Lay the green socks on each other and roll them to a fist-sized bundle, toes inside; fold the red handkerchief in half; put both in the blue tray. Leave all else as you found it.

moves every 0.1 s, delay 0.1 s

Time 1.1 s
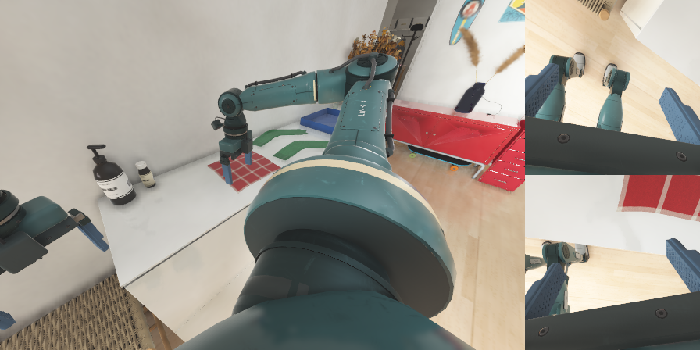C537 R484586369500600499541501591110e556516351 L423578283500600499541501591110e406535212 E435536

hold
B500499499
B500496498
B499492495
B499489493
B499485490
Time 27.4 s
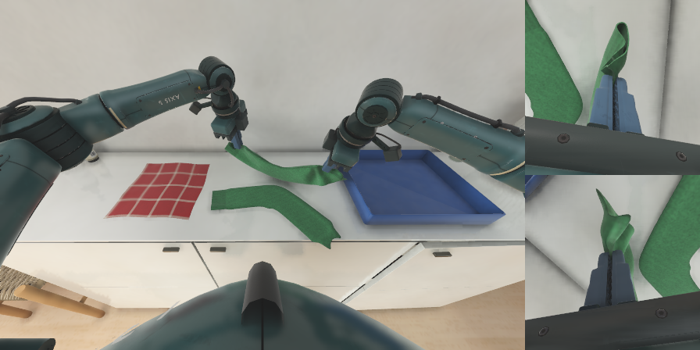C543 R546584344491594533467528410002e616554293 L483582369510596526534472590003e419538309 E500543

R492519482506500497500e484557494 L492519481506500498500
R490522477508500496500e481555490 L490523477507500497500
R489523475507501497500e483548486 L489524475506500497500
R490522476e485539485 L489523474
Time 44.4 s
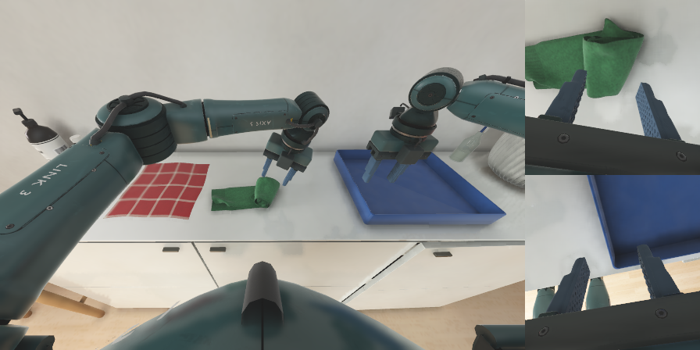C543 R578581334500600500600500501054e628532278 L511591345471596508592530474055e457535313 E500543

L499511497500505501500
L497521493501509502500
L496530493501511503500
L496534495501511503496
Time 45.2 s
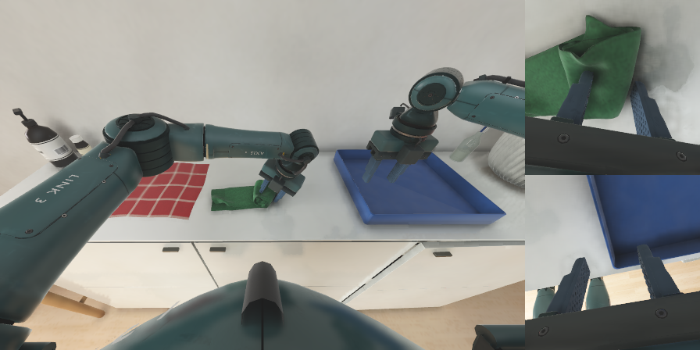C543 R578581334500600500600500501054e628532278 L507609344469594515584535458042e454542314 E500543

L494503504
L499503501499500499490
L501504500499500499490
L502503498499499499490
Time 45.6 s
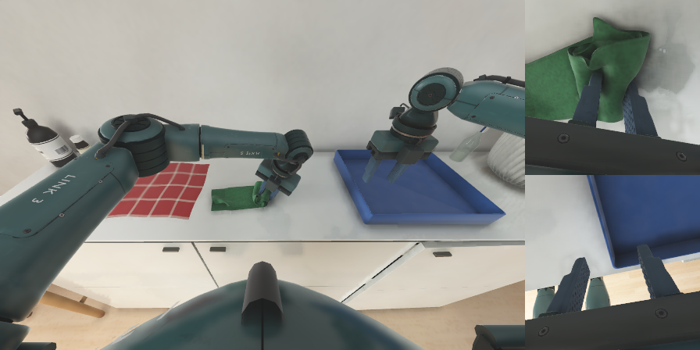C543 R578581334500600500600500501054e628532278 L505609345469594515584535459020e453542314 E500543

L501494494498494493490
L499484490496489486492
L495478489494486481493
L494476490493484478494
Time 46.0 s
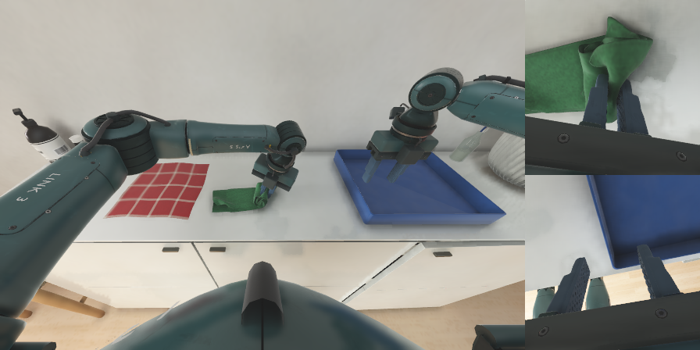C543 R578581334500600500600500501054e628532278 L505603342484598508594518470011e443541314 E500543

L492480492493483478495
L491486495494483478495
L490493498496483478500
L489499502499482479500
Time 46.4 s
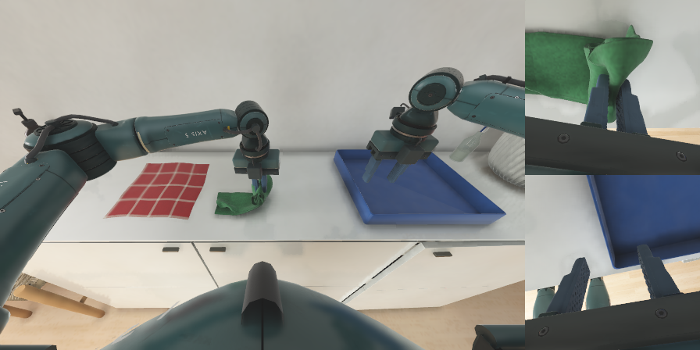C543 R578581334500600500600500501054e628532278 L502597339513599500599488491010e428543312 E500543

L487503507501481479500
L486505510501481479500
L485508509502482478500
L484512506503485479500
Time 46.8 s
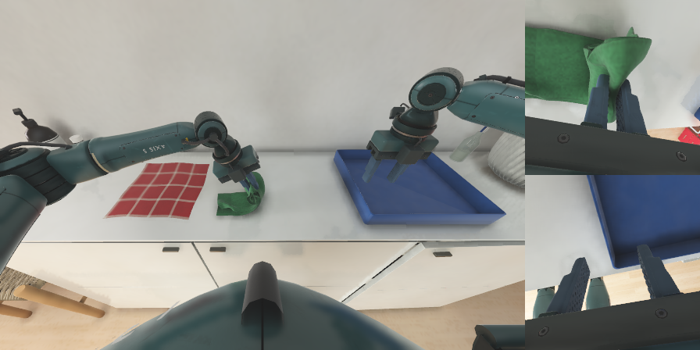C543 R578581334500600500600500501054e628532278 L495599342545589512587454519010e405554300 E500543

L485516501503491482500
L488519498503497485510
L493513498502499491500
L498504499501500497510
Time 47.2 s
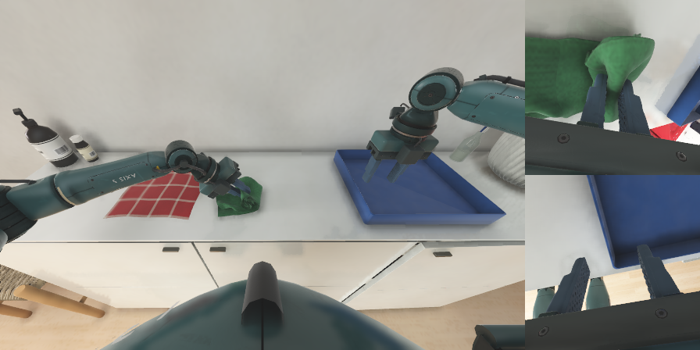C543 R578581334500600500600500501054e628532278 L490606342561577519574436523019e396560291 E500543

L501497500
L499494500
L490486497
L484477496
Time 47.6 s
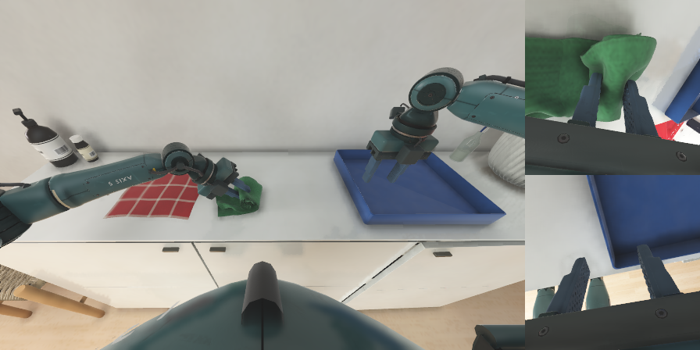C543 R578581334500600500600500501054e628532278 L488603341562576519573435523024e393560288 E500543

L490468504500500501500
L502465512499501503508
L510477512497502512500
L512493507496504521511
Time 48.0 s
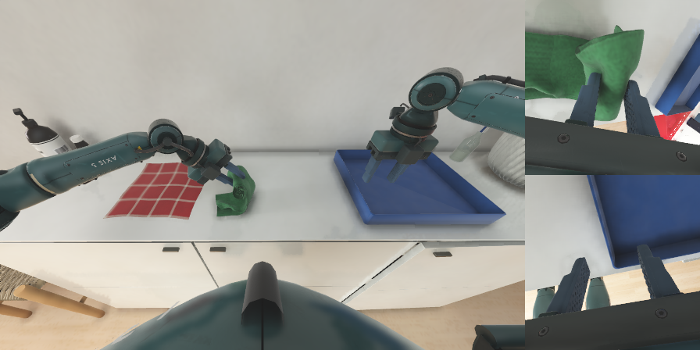C543 R578581334500600500600500501054e628532278 L487590345556581517578442523032e396553293 E500543

L511500504495505525500
L510501502495505526506e545474532
Re500495499 L510501501496505527500
L509501499496505526505
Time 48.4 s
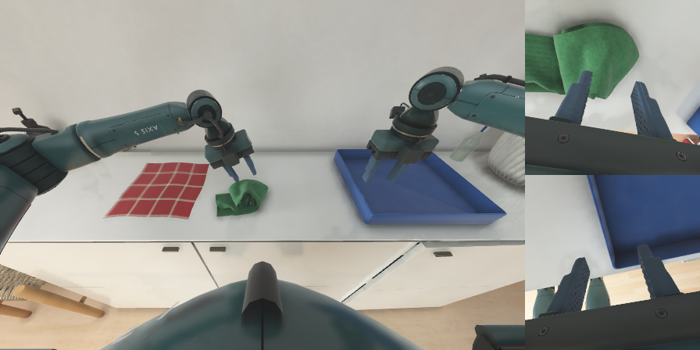C543 R578581334500600500600500501054e628531278 L492590346522597507595477519044e414542307 E500543

L508501497495504526500
L507502496495504526506
L507501493496505526500
L506502491496505524500
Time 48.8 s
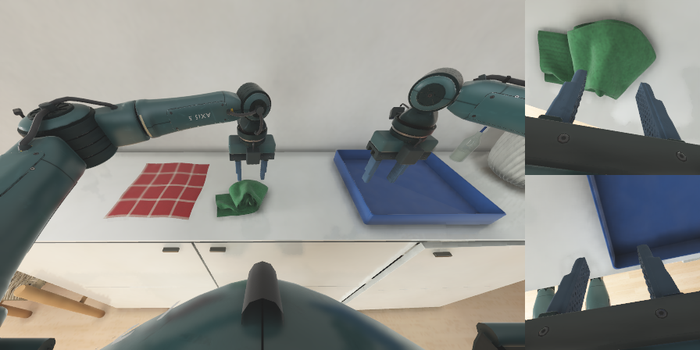C543 R578581334500600500600500501054e628531278 L495591344483599499598517513055e436536313 E500543

L504501494497503515500e531491502
hold
hold
hold
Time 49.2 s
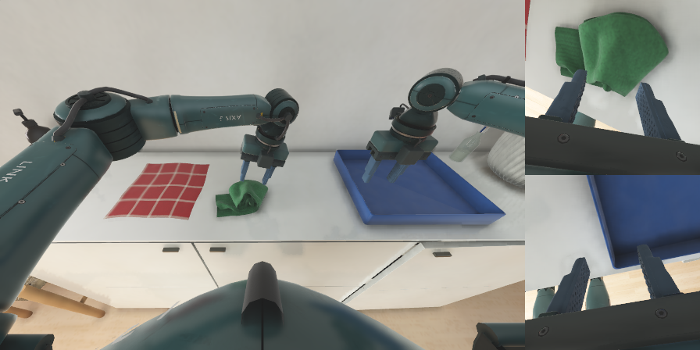C543 R578581334500600500600500501054e628531278 L496591343470595497595530509055e444534314 E500543

L507510498500510501500
L514520497501519502500
L514526497501525503500
L509528498501526503500
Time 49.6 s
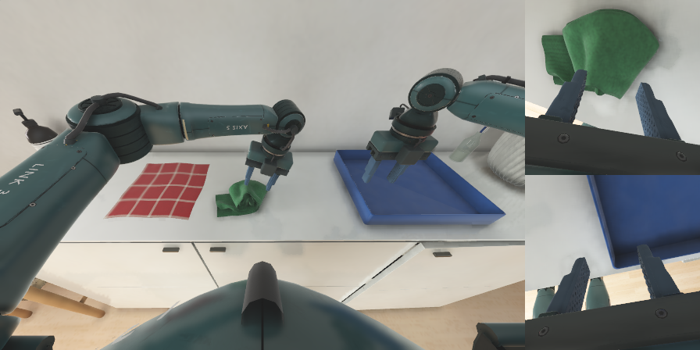C543 R578582334500600500600500501054e628531278 L500597342468595503594532492055e447535314 E500543

L502530500500517502500
L496528501500506501489
L489517504
L486507505500500500480
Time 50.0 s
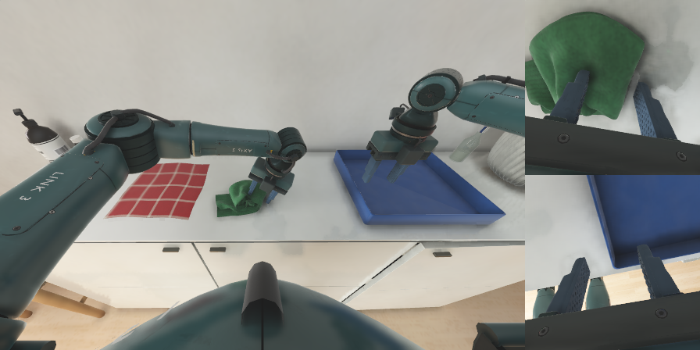C543 R578582334500600500600500501054e628531278 L500609342467594510590535473045e449541314 E500543

L490503503
L497503500500500499490
L501503500500500500490
L501501499500499499490
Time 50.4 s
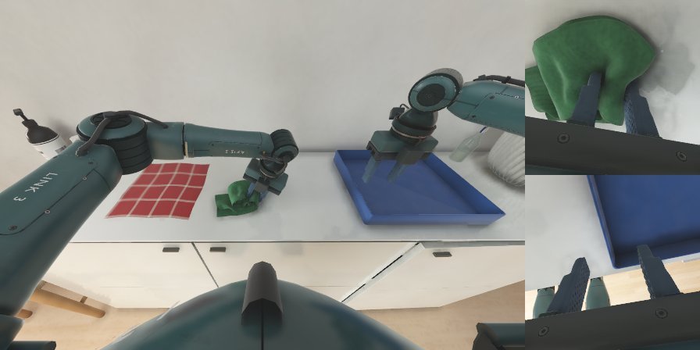C543 R578581334500600500600500501054e628531278 L497609343467594510590535473020e446541314 E500543

L498493495499496494490
L493483491498492487492
L488475490497488482494
L484471490496486479495
